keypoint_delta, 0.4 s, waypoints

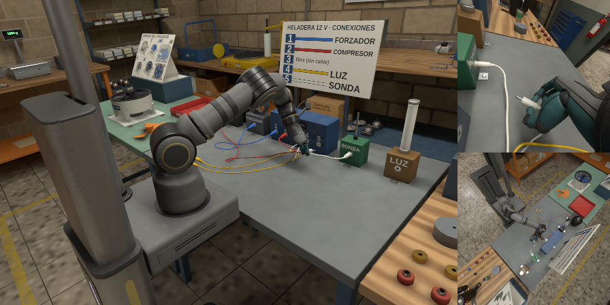R 233 521 964, 33 93 14, 1 15 -99, 3, tips 14 27 91, 16 48 91, 5 37 53. Base. Camera 573, -4 46 89, 100 9 0

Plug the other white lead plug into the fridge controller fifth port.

R526510506472496535487497548t502505497i501496498m500500501
